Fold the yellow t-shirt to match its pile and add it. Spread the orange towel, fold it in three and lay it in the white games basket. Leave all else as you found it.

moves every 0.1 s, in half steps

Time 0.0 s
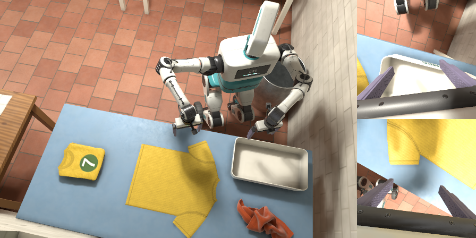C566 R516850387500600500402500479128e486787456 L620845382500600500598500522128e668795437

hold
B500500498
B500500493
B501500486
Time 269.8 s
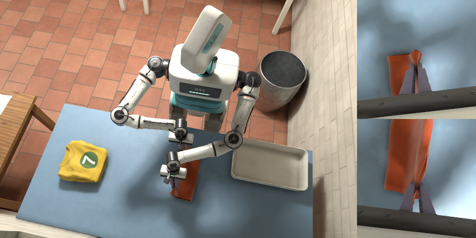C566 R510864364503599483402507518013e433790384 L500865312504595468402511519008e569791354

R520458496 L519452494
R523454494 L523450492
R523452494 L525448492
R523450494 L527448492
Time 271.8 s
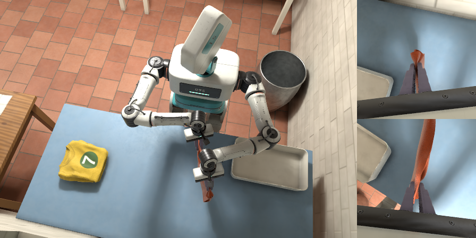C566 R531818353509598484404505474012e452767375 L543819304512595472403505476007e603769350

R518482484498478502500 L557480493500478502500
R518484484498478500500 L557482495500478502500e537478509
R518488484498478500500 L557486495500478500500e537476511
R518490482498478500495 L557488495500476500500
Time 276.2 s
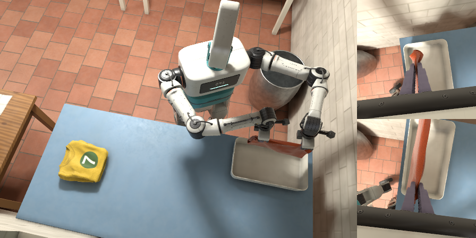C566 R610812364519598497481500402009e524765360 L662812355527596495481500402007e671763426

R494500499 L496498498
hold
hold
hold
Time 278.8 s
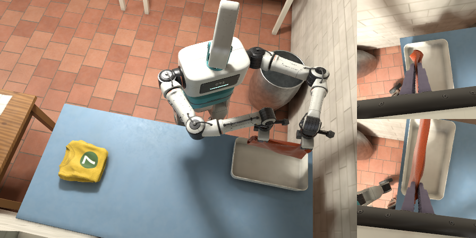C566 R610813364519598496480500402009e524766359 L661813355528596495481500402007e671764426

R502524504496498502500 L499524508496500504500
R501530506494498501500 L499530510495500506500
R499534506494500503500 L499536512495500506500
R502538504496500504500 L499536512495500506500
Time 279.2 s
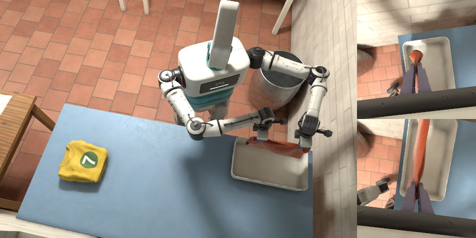C566 R610818365518598493481497402009e525768360 L661818356525597492481497402007e674767431

R503536506496498504500 L499536510495498506500
R501536506496498502500 L499536510497498506500
R499536506496498502500 L501538512
R499536506 L503536512
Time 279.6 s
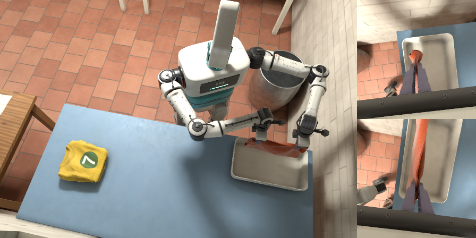C566 R610826366516598490481494402009e526772360 L661827359521597490482494402007e676771435

R503536508 L503536512
R501536508 L501536510
R501536508 L501538510
R501536506e500510500 L501538506498500500500
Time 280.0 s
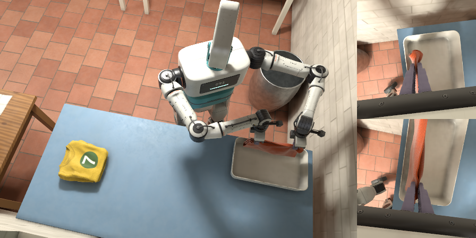C566 R611836368516598490481493402009e527776360 L661836361521597490482494402007e677775437

R500536502 L502538504e502510504
R500534500 L500536498
R498534496 L497532490
R497532488 L496528482
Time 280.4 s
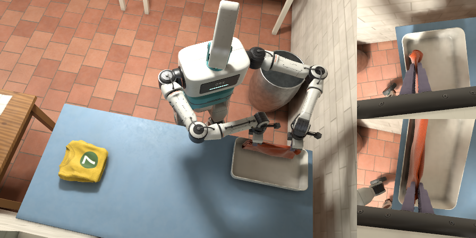C566 R611843368516598490481493402009e526779360 L661844361521597489482493402007e677777437

R496528480 L494522473
R495524471 L493520467
R493522467 L493520465
R495522469 L493522467
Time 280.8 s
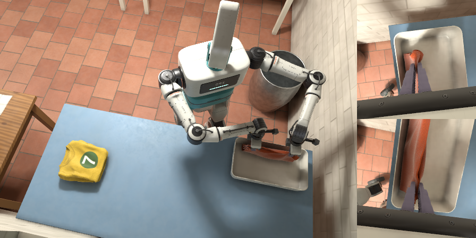C566 R610848363516598490481493402009e524782359 L660848355521597489482493402007e675779431

R494524473 L495524469
R494526473 L495524471
R494526473 L495524471
R494524473 L495524471
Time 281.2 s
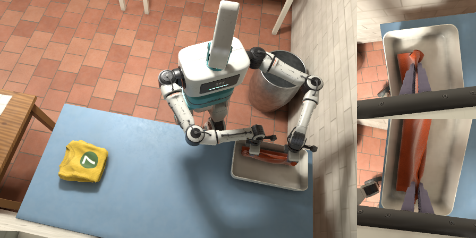C566 R608855356516598490481493402009e523785358 L659854348521597489482493402007e671781425

R494526473 L495526471
R496526476 L494526473
R496526476 L494526473
R494526475 L494526473
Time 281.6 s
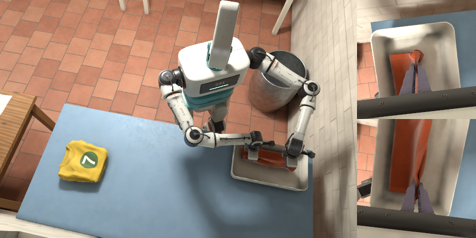C566 R607860351516598490481493402009e522789358 L658860342521597489482493402007e668784419

R494528473 L496528474
R494528473 L496528474
R496528478 L494528473
R496528478 L494528475
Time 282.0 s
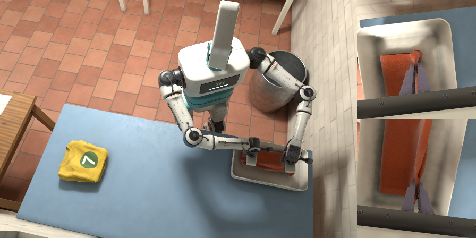C566 R606867345516598490482493402009e521792358 L656867336521597490482493402007e663788414

R496526478 L496528478
R496524480 L496526480
R495522484 L496524482
R497516488 L497516486
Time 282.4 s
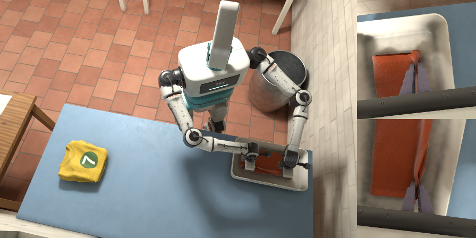C566 R605872341516598490482493402009e521795359 L656872331521597490482493402007e659791410

R499510492 L499508492
L500504498
hold
hold
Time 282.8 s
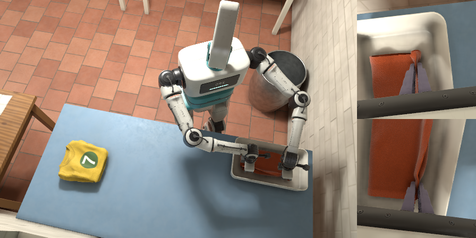C566 R605874340516598490482493402009e521796359 L655874330521597489482493402007e658791409

hold
R500500498500500500517 L500500498500500500519
hold
R500500496 L498500496
R499500494 L499500494
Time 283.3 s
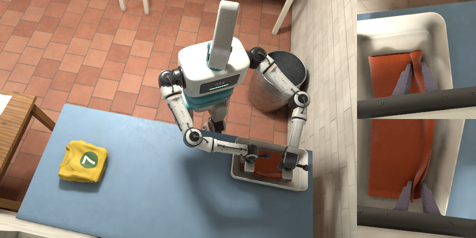C566 R605874339516598490481493402026e521796359 L655874330521597489482493402026e657791409

R499500492 L499500492
R499500492 L499500492
R499500492e500492500 L499500492
R499498492 L497498492
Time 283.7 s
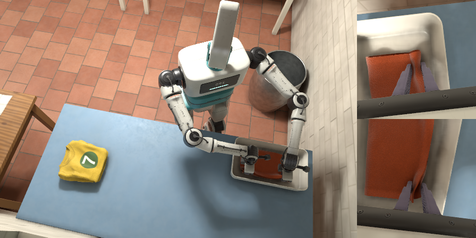C566 R605874338516598490482493402026e522795359 L655874328521597489482493402026e655791407

R497496490 L497496490
R497494492 L499494490
R499488494 L501488494
R500484496 L500482498
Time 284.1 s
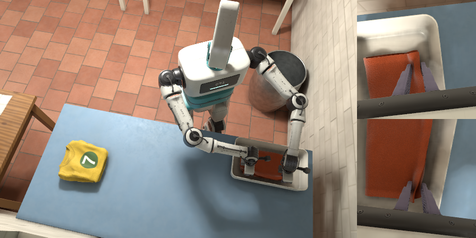C566 R604872336516598490481493402026e521794359 L655872326521597489482493402026e654791406

R500470498 L500470498
R498456498 L500458498
R498446500 L500446500
R500440502 L500440502
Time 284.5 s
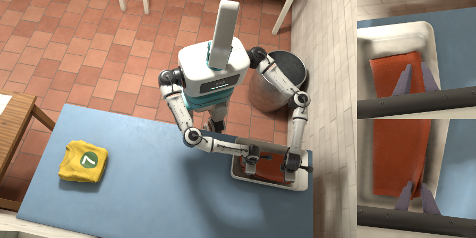C566 R604863335516598490481493402026e520790358 L655863326521597489481493402026e655787406

R502438504 L502438504
R501438506502500500520 L501438506500500500519
R501440512504500498500e494468495 L503440512502500498500
R500440518504500498538e492468495 L504440518504500498538
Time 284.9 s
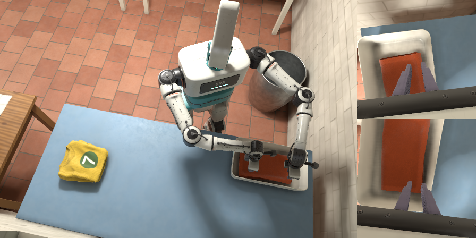C566 R605851337516598491481494402026e519783356 L655851327521597489482493402026e658780408

R500442526504500498500e494470495 L504440522506500499500
R501442530504500498531e492474495 L505442529506500497540
R501442532506500499500 L507444533504500496522
R503446536506500499514 L507448537504500496517
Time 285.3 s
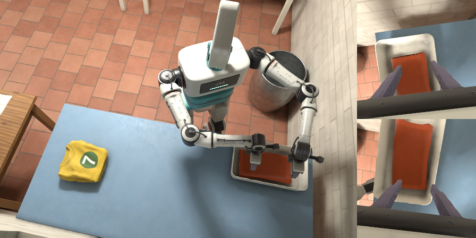C566 R604836343518598494481498402082e518777356 L656837334524597493481497402082e661774411

R504452539504500498500 L507450537504500498500
R506456539502500498510 L506454539504500498511
R508458541 L508456541e520474528
R510458545502500500511 L510460545502500500510
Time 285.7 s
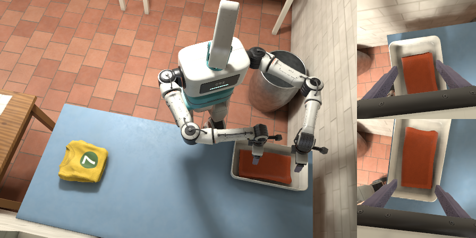C566 R606826352519598496481500402106e519773356 L658826342525597495481499402107e665769417

R510460549e511474507 L512462547
R510464549500500500508e515470509 L510464549502500500509
R510470547 L508470547
R508476543500500500503 L508476543
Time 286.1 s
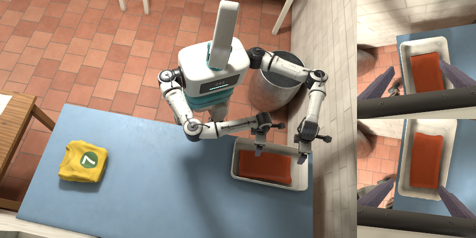C566 R608819362519598496481500402125e522767358 L660819352525597495481500402126e670766425

R505482531 L507482531
R504490518 L504490518
R501496508 L501496508
L500500502
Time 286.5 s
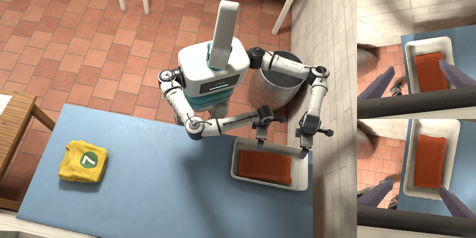C566 R609816368519598496481500402128e523765359 L661816358525597495481500402126e672765429

hold
hold
hold
hold
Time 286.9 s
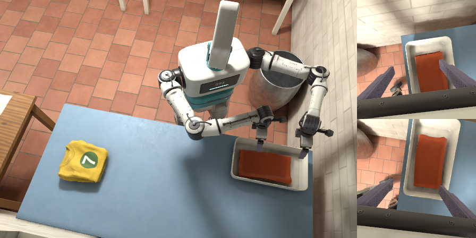C566 R609816368519598496481500402128e523766359 L661816358525597495481500402126e672765429

hold
hold
hold
hold
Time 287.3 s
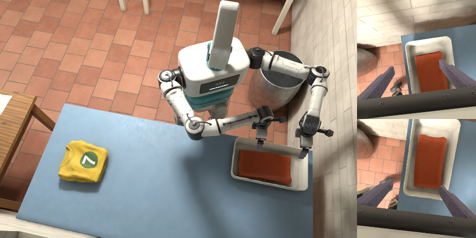C566 R609816368519598496481500402128e523766359 L661816358525597495481500402126e672765429

done
